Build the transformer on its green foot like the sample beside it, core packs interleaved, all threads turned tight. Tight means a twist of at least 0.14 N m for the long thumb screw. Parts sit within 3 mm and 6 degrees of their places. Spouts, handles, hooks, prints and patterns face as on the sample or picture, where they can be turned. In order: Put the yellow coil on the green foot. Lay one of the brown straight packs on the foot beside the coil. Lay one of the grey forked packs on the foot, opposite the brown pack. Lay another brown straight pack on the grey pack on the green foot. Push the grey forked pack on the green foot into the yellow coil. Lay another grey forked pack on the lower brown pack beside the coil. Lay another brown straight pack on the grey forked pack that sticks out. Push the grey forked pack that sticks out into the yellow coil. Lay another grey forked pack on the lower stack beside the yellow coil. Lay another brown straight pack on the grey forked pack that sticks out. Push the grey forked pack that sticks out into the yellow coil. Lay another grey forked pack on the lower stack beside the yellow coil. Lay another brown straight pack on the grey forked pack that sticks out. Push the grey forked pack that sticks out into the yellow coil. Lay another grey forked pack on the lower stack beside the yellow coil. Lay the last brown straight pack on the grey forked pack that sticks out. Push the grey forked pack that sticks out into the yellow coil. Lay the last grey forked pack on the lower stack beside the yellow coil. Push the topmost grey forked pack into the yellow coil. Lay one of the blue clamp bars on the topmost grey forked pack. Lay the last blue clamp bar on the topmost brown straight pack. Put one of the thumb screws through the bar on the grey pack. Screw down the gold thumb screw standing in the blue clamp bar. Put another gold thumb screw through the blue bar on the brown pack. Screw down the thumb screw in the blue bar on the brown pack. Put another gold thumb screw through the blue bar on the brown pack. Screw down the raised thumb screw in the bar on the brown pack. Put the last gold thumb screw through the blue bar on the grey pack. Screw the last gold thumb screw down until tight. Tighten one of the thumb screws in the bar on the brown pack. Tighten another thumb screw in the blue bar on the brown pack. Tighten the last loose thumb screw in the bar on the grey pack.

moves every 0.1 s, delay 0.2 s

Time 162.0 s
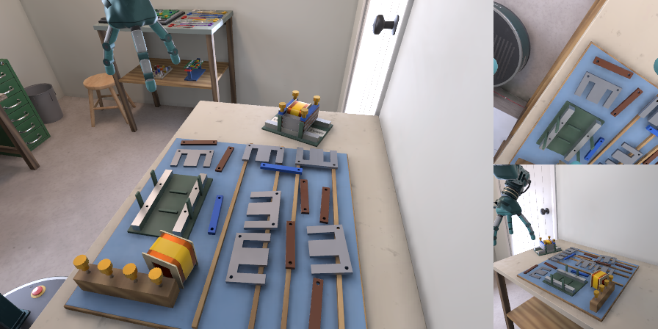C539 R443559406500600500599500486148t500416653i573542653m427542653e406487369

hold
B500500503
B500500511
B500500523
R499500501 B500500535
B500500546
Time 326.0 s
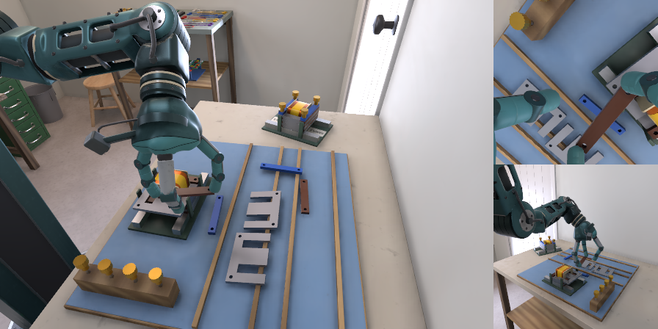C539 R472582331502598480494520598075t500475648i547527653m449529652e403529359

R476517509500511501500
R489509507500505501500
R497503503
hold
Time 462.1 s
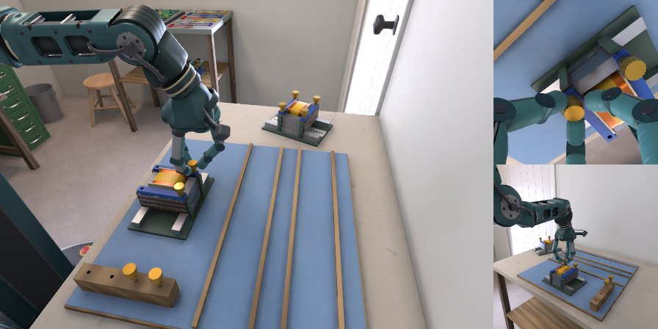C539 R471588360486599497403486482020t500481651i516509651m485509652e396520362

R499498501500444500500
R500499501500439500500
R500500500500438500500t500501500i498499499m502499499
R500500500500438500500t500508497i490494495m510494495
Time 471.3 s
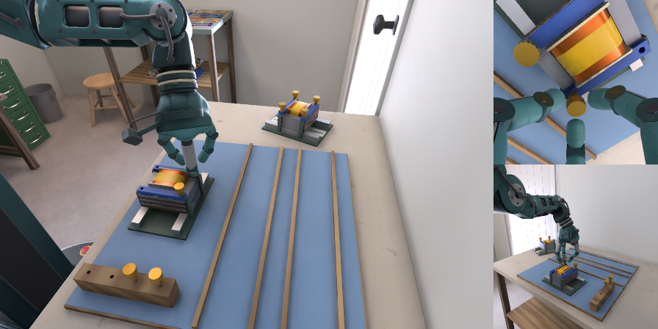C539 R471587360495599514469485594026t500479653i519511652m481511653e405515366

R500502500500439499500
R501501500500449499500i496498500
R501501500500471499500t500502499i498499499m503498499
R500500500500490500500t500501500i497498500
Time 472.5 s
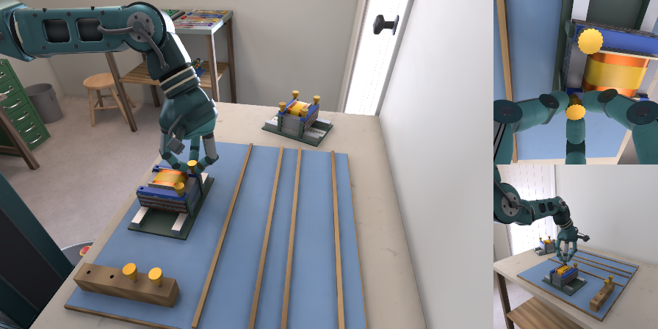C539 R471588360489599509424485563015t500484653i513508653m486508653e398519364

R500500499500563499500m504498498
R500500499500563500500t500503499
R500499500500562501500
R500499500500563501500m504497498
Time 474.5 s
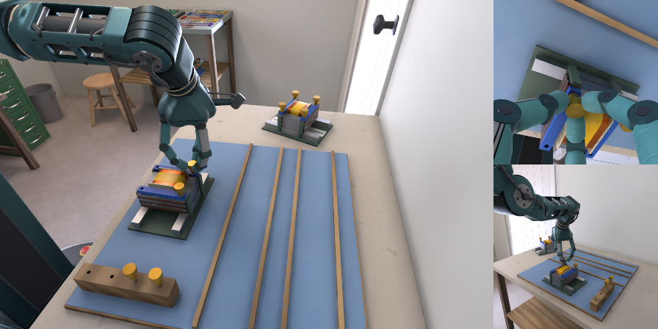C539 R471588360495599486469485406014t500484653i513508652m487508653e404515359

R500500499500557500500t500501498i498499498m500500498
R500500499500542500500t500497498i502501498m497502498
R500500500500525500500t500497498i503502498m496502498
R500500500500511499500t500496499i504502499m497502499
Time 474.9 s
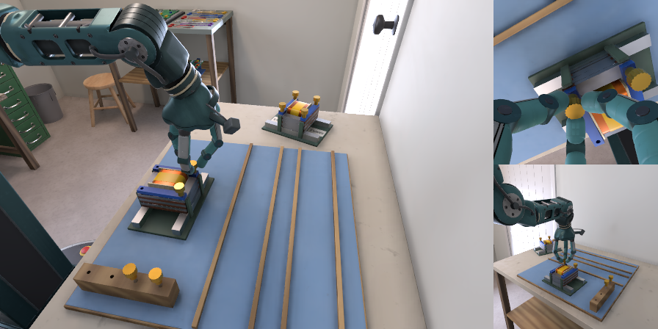C539 R471588360486599496406486470015t500484652i513507652m485508652e397520361

Rt500497501i504502501m498501500
Rt500498502i503502502m499501502
hold
R500500501500499501500t500497501i504502501m497502501
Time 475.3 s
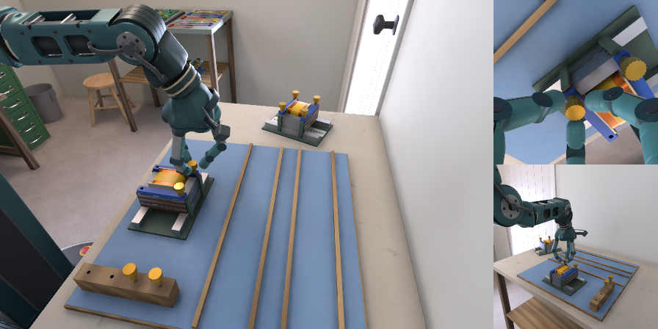C539 R471588360487599498402487484024t500479652i517510651m482510651e396520362

R499500501499494501500t500497500
R499499501499485501500
R499499501500468501500
R499498501501451501500
R499499500501441500500
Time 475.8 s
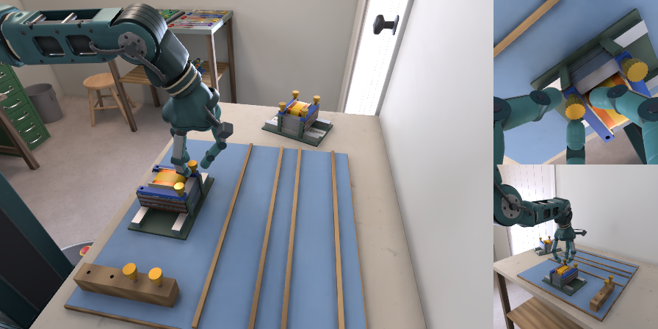C539 R471588360486599496404485475031t500476652i521512652m479512652e397520362

R500499500501438500500t500502500i499499500m501499500
R500500500501438500500t500503499i497498499m503498499
R501499501501437500500t500510496i488493495m512493495
R500500500500437500500t500501500i499500500m501500500
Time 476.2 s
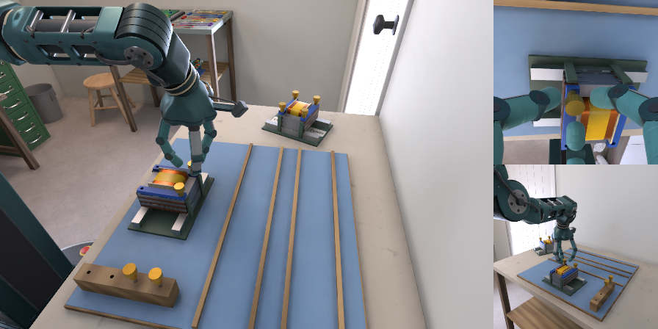C539 R470587360492599487449485416031t500476652i521512652m479512652e401517359

R500500500500437500500t500506498i492496497m508496497
R499500500501438501500t500507498i492495496m508495496
R499499500501438501500t500497502i503502502m497502502
R499499499500438501500i506503503m494504503
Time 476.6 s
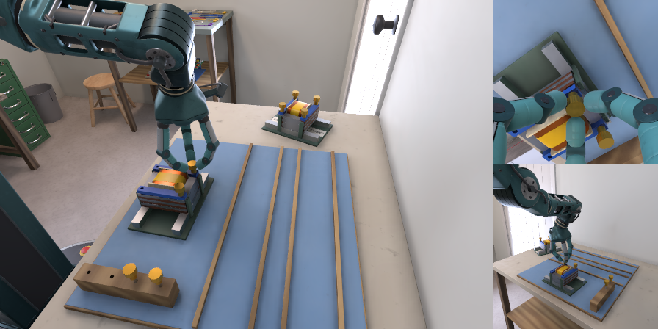C539 R471587360505599486534485407019t500481651i515509650m485509650e411510358

R499499499500437500500t500494502i506504503m493504503
R500499500500437500500i503502502m496502502
R500500500500437501500t500499500i501500500m499500500
R501500500500437501500t500501500
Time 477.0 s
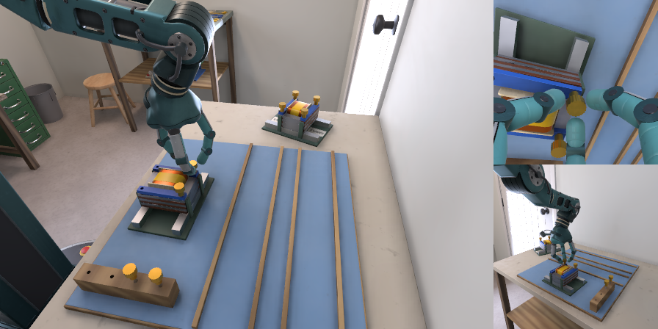C539 R471587360513599495594486467025t500479653i518511652m482510652e419503361

R500500499500438501500t500501500
R500500500500438500500i499500500
R501500500500437500500
R500500500500437500500
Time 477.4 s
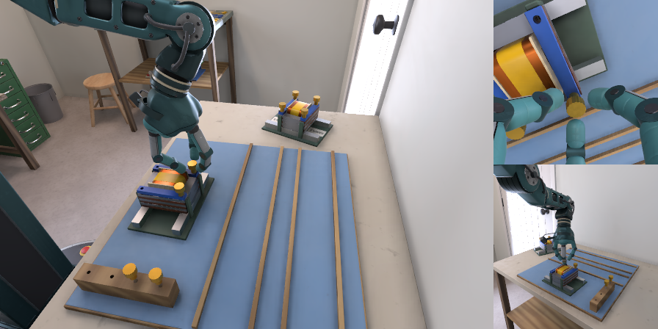C539 R471587360511599507584487552026t500479653i519511652m481511652e418504365

R500500500500438500500
R500500500500438500500
R501500500500437500500
R500501500500437500500
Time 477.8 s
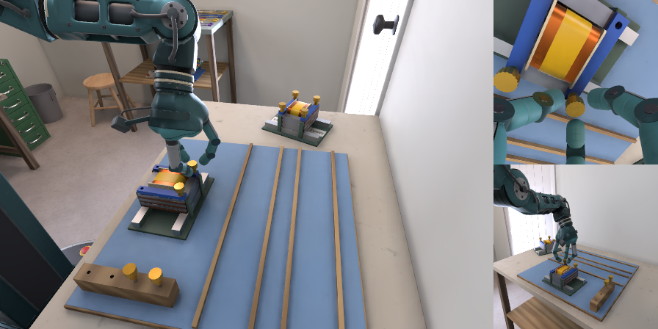C539 R471587360501599514512486598026t500479653i518511653m482511652e408512366

R500501500500438500500t500503500i498499500m501499500
R500501500500439500500t500505500i495497500m504498500
R501501500500441500500t500505500
R500501500500459499500t500504500m504498500
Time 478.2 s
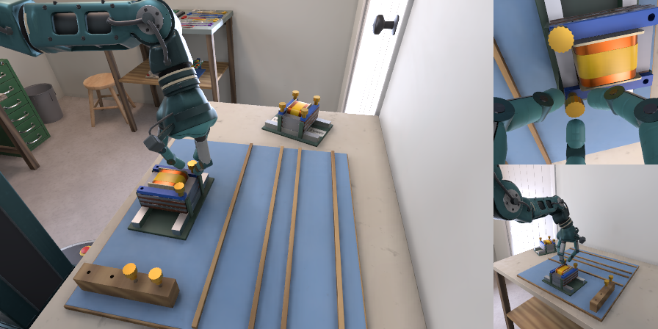C539 R471587360491599511439486578026t500479653i518511653m482511652e400518365

R500500499500482499500t500502499i498499499m501499499
Rt500506497i493496496m506497497
Rt500507496i490494494m508495495
R500500500
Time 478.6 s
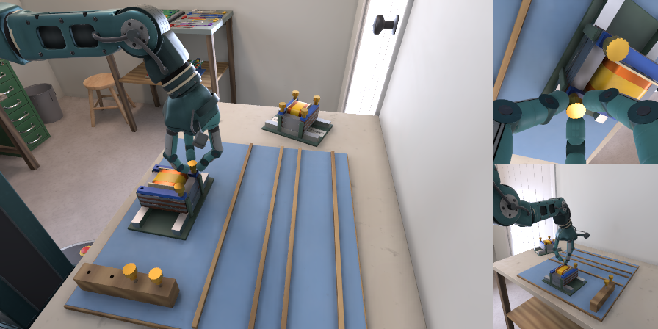C539 R471587360486599502403486521016t500484653i514508653m485508652e396520363

Rt500508496i490494494m510494495
R499499500500509500500t500510495i487493493m512493494
R499500500500531500500t500511495i486492492m513493493
R499500500501550501500m513492492
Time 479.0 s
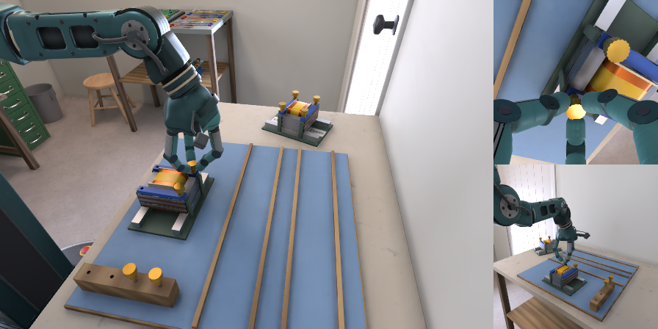C539 R471588360486599502403486522013t500485652i513507651m486508651e396520363

R499500500500560500500t500512494i485491491m514492491
R499500500500562500500t500514493i483490490m516491490
R498499500499563500500t500513493
R499499500499563501500i484491490m515491491
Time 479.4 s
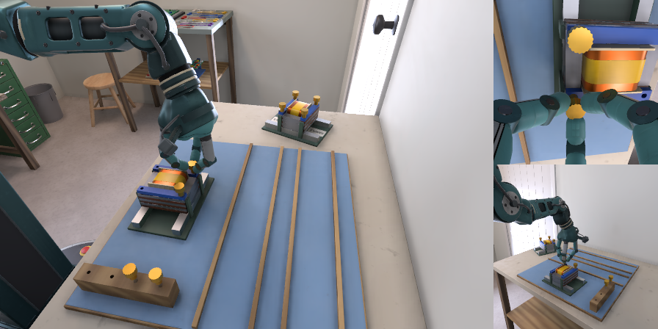C539 R471588360490599511432485572012t500485652i512507651m487508651e399518365

R499499500500563501500
R499499501500563500500
R499499501500563500500
R499499501500563501500
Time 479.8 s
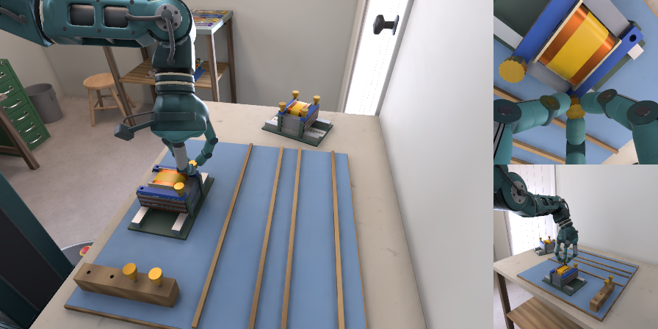C539 R471588360502599514514486598012t500486651i512507651m487507651e408512366

R500499501500563501500
R500499501500562500500
R500499501500563500500
R500499501500563500500
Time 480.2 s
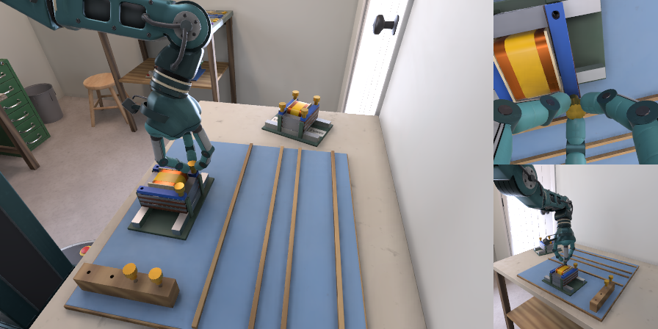C539 R471588360512599507585486551012t500486651i512507651m487508651e418504365

R500499500500563500500
R500499500500562500500
R500499500500562500500
R500499500500563499500
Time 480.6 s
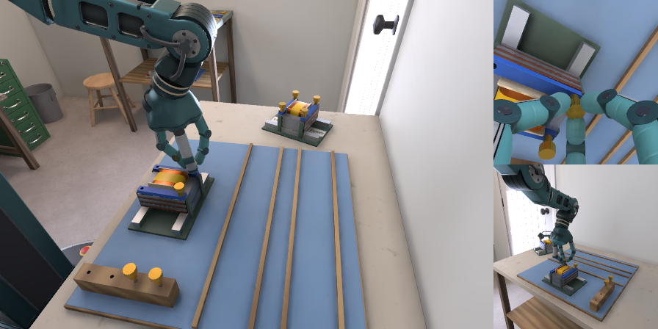C539 R471588361513599496596486476012t500486651i512507651m487508651e419502361

R501499500500563499500
R500499499500563499500
R500499499500563499500
R500499499500563499500
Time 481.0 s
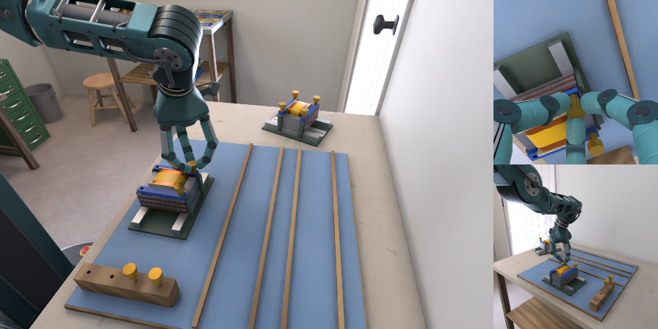C539 R471588361504599486532486406012t500486651i512507651m487508651e411510358

R500499499499563499500
R500499499499563499500
R500499499499561499500
R500499499499556499500t500509495i488493493m511493493
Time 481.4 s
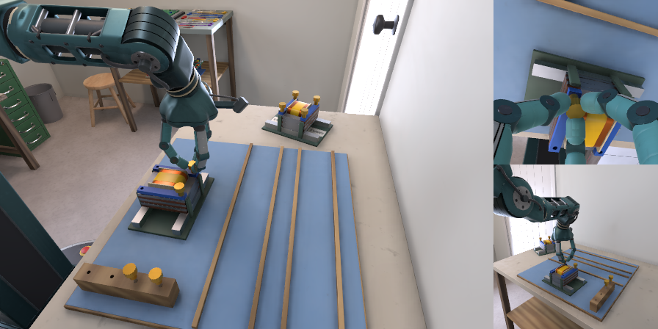C539 R471588361491599488447486416012t500486651i512507651m487507651e402517359

R500499499499540499500t500503499i496498499m503498499
R500499500499523499500t500499500i501500500m499500500
R499499500499510499500t500499500i501501500m499501500
Rt500498499i501501499m498501499
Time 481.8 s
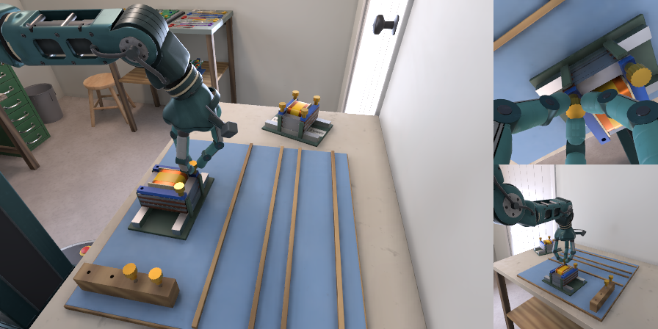C539 R471588360486599498404486475013t500485651i513507652m487508651e397520361

Rt500498499i501501499
hold
R500499499t500497500i502501500m498501500
R500498499t500495501i505503501m496502501
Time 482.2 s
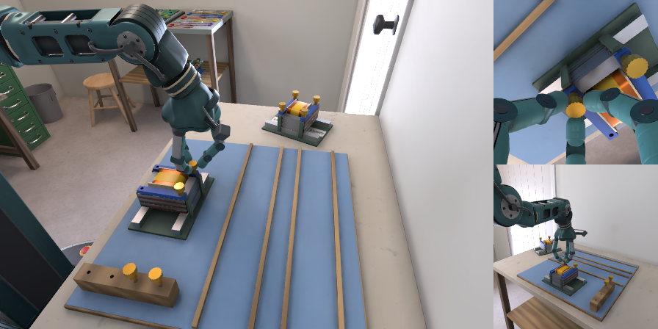C539 R471588361486599498402486484018t500482651i515509651m485509650e396520362

R501495499m496502502
R501490500t500497501
R504486500500500499500m498501501
R511489500500500497500
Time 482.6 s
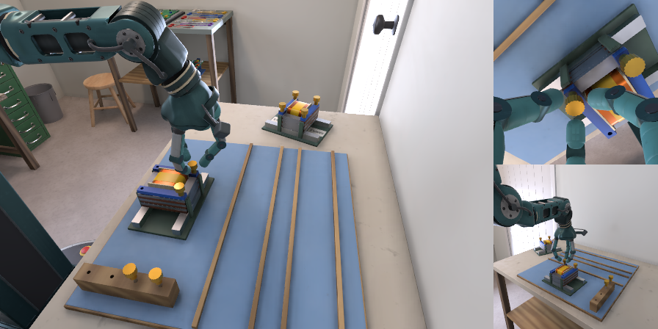C539 R471586360486599498402486484027t500478652i519511652m481511652e396520362

R516494500500500496500m499501500
R512498500500500497500t500499500
hold
hold
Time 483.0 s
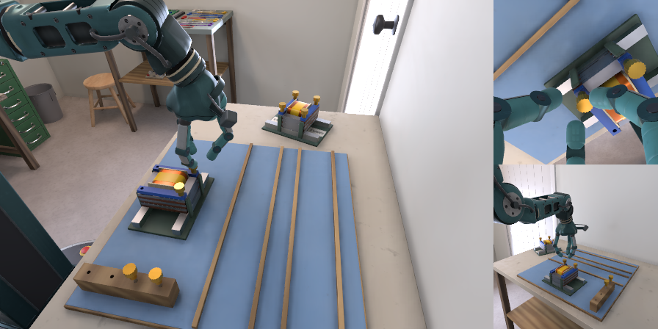C539 R476582360490600498402490484029t500477652i520512652m480512652e398519362

hold
B498500500
B489500500
B473500500
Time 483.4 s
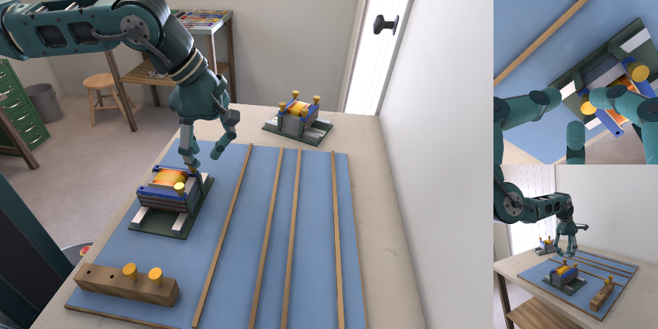C539 R476582360491600498402491484030t500476652i520512652m480512652e398519362

B459500500
B454500500
B461500500
B475500499
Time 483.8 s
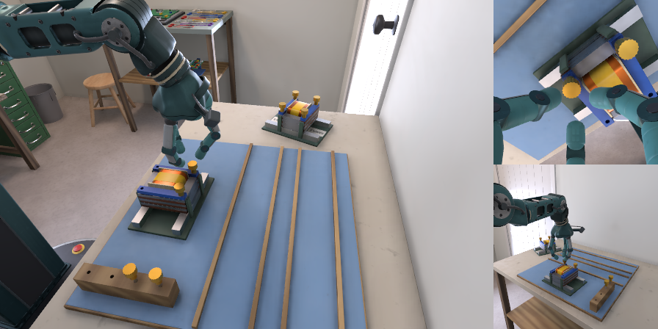C539 R466583363490600498402490484030t500476652i520512652m480512652e389519364

hold
hold
hold
hold
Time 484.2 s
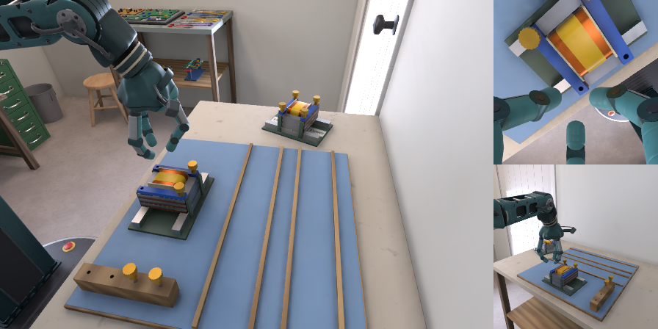C539 R454581366492600498402492484030t500476652i520512652m480512652e378519367

hold
hold
hold
hold
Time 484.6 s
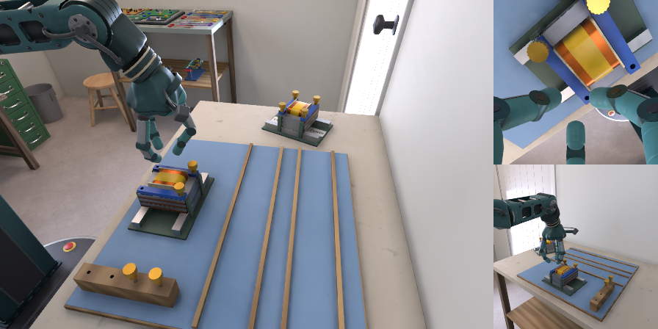C539 R456582365491600498402491484030t500476652i520512652m480512652e379519367

hold
hold
R499497497500492500500
R498493494500482500500
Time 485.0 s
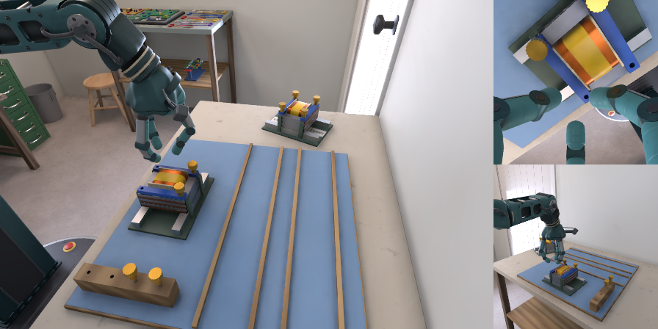C539 R457583365491600498402491484030t500476652i520512652m480512652e378519367

R499493488500471500500
R500496484500462500500
R501498482500457500500
R502497482499455500500
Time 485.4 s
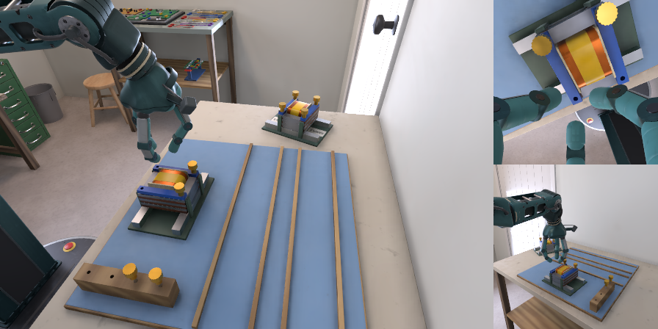C539 R456580362492600495411490456030t500476652i520512652m480512652e379518365

R501497482499455499500
R501497482499455498500
R502498482499455498500
R503498481498455498500
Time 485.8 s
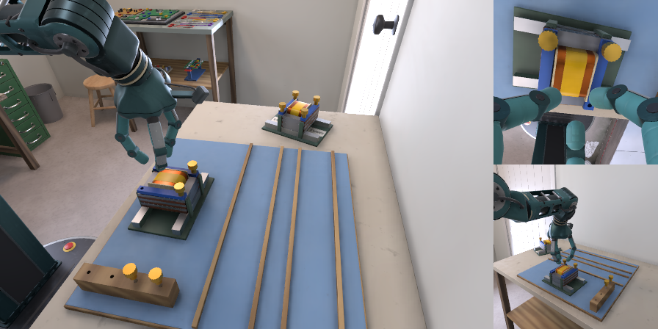C539 R457580354497599490455490411030t500476652i520512652m480512652e385514359

R503499481497455498500
R502499481496456498500
R498499483496455498500
R493499484496455499500
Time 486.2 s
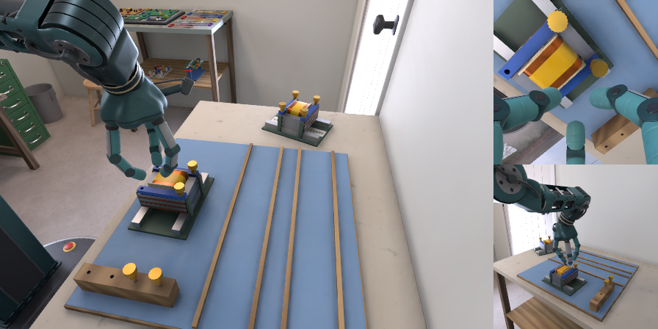C539 R458579347508599489516487402030t500476652i520512652m480512652e393507353

R490499484496455500500
R491499484496456500500
R493499484496456500500
R495500484495455500500
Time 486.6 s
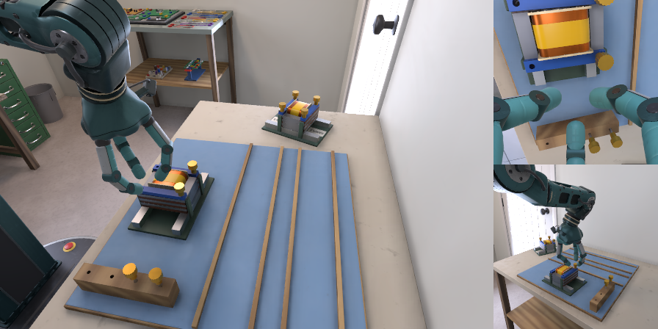C539 R455579340516598491571482432030t500476652i520512652m480512652e397502351

R497500484495455500500
R498500484495455501500
R500499483496456501500
R501499482496455501500
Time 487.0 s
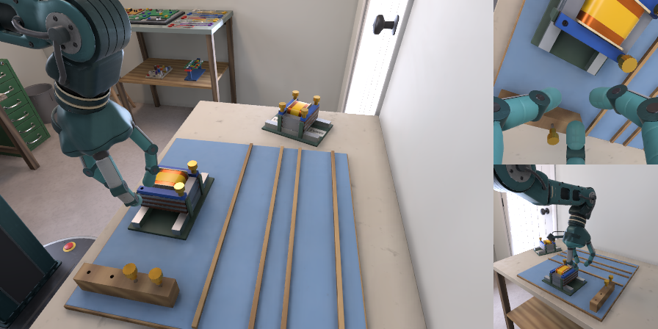C539 R453579333520598497597479488030t500476652i520512652m480512652e397501351

R503500481496455502500
R504501481496455502500
R505500481497456502500
R504501481497456502500
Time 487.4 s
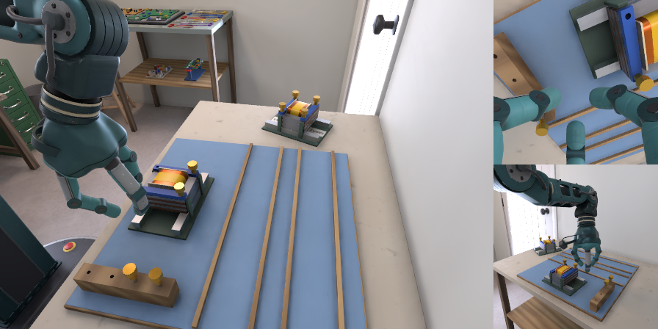C539 R454578325518598504585482550030t500476652i520512652m480512652e397501350

R505500481498455503500
R504500481498455503500
R504500481499456503500
R502502481500456503500
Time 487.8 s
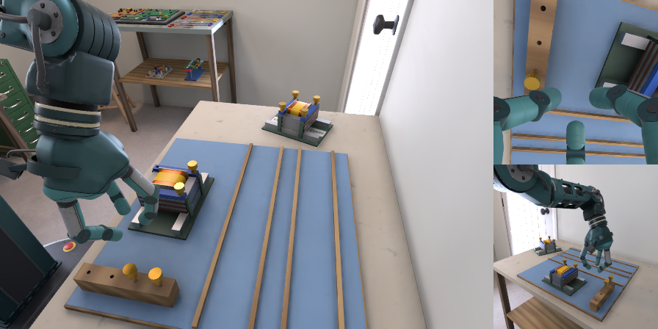C539 R455579318510599511539487591030t500476652i520512652m480512652e396501348

R502501482500456502500
R500501484500459502500
R499501487500467501500
R500501490500477501500
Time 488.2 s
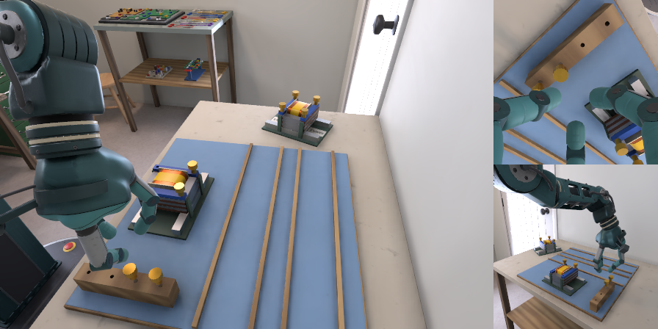C539 R456579310498599513478487597030t500476652i520512652m480512652e395502345

R500501495500488500500
hold
hold
hold
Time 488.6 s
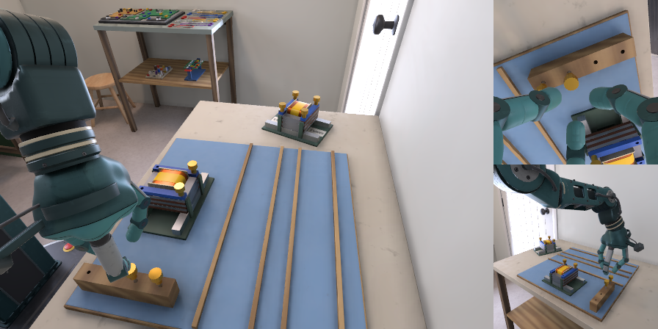C539 R456579307493599512452486587030t500476652i520512652m480512652e394502342

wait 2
R500502500
R500509500e501508500
R500516500e500517500
R500520501e500522500
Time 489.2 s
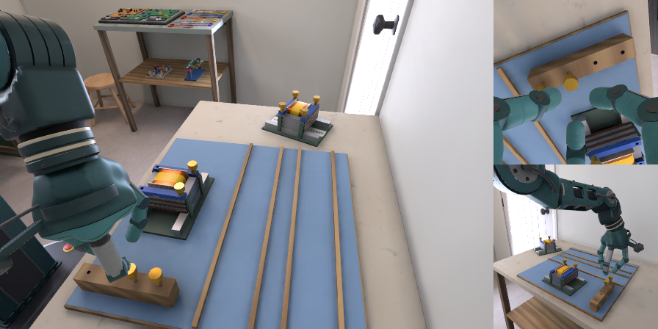C539 R456580307494599512452486587030t500476652i520512652m480512652e393502342

R501515500e500517500
hold
R500501500
hold
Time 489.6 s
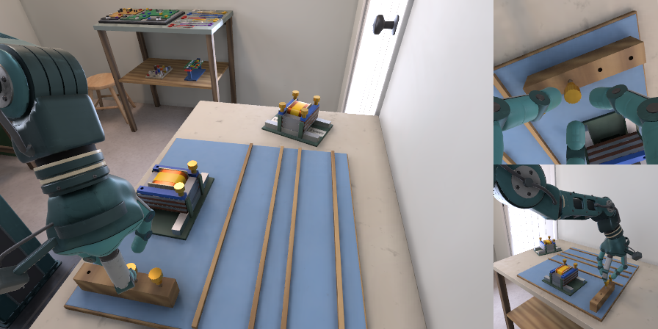C539 R456587307494599512452486587030t500476652i520512652m480512652e393509342

hold
hold
R500505499
R500509499
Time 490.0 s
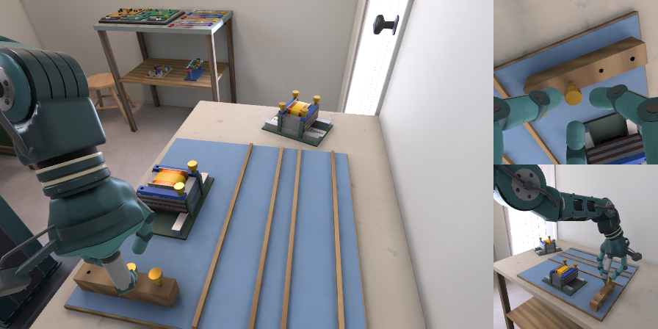C539 R456587307494599512452487587030t500476652i520512652m480512652e393509342

R499510499
R499508500t500502500i498499500m502499500
R500506500500500500500t500508500i496498500m507496500
R501504500t500510500m506497500
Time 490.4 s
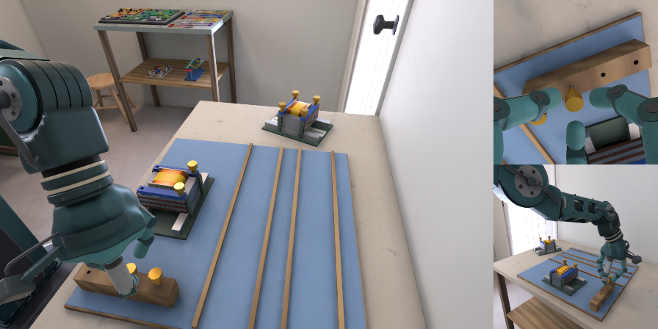C539 R456590307493599512452486587030t500476652i520512652m480512652e395508341

R500503500t500504500i496498500
R500502500t500504500i496498500m504498500
Ri496498500
Rt500504498i495497497m505497497
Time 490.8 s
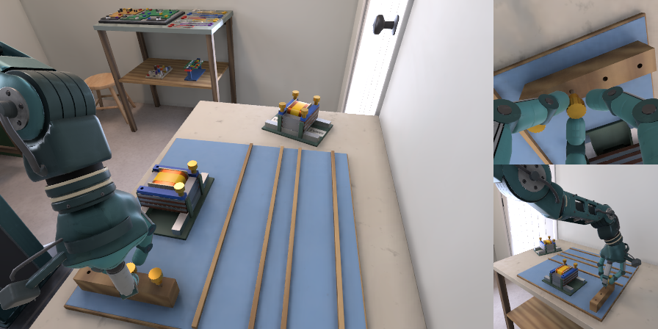C539 R456592307493599512452486587018t500484652i517510652m485509652e396506340

Rt500511494i486492492m515492491
Rt500515492i481489488m520489487
Rt500513493i484491490m517490489
Rt500512494
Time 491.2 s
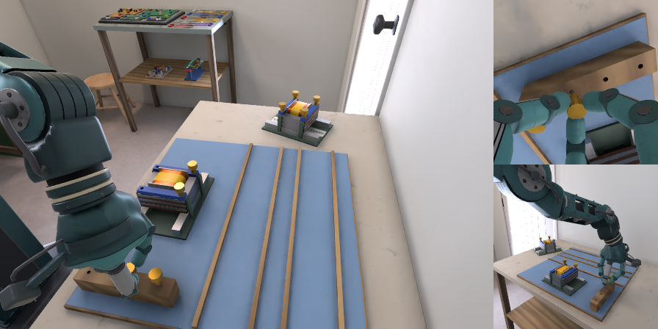C539 R456592307493599512452486587013t500486652i514508652m487508652e396506340

Rm516491490
hold
R500499500
R500495500
R500489500
R500483500
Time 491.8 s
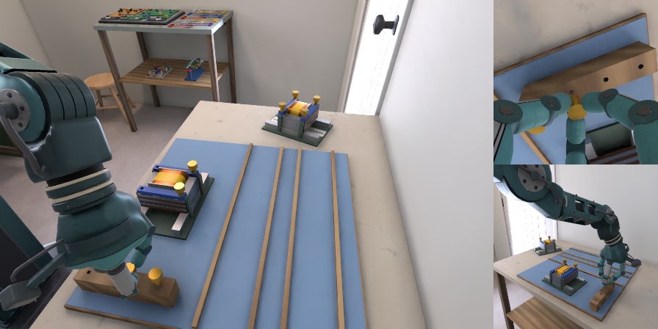C539 R456592307494599512452486587012t500487651i513508651m487507652e396506340

R500480501
R500480501
R500483501t500514493i483490489m519489488
R500489500t500515491i480489487m521488486
